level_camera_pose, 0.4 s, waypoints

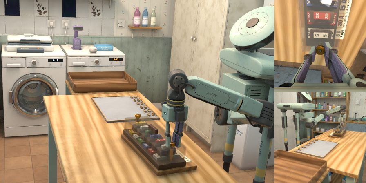R 169 584 1322, 1 100 0, 90 0 44, 24. Base. Camera 708, 2 28 96, 100 -6 0
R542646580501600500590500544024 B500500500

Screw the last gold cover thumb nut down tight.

R542646581500600499592500460014
